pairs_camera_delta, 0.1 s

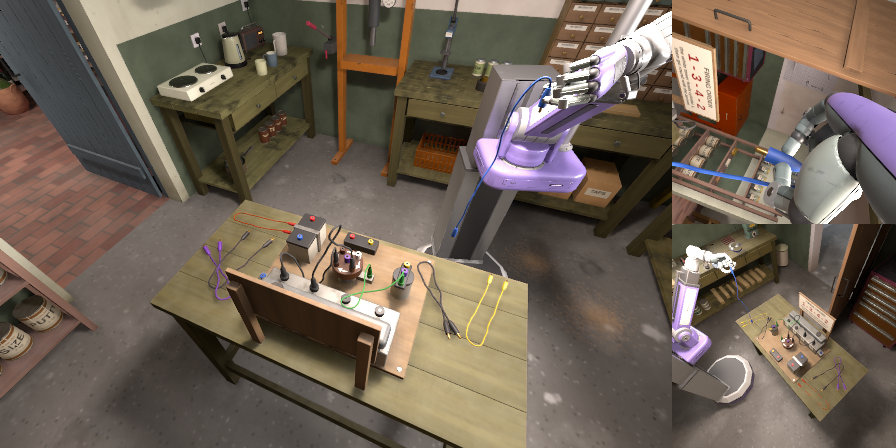R 390 -243 596, -84 4 54, -40 64 -66, 0, tips 18 36 104, 19 59 104, 7 33 74, -8 30 67, -17 31 60. Base. Camera 1762, -2 -69 -72

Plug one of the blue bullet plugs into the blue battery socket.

position x=+0 y=+1 z=+1 rotation rx=-0.2 ry=+0.0 rz=+0.1 thumb thumb_x=-1 thumb_y=+2 thumb_z=-1 index index_x=+1 index_y=-5 index_z=-3 middle middle_x=+0 middle_y=+0 middle_z=+1 ring ring_x=-1 ring_y=+0 ring_z=+1 little little_x=+1 little_y=+0 little_z=+2 | base forward=+0 left=+0 turn_left=+0.0
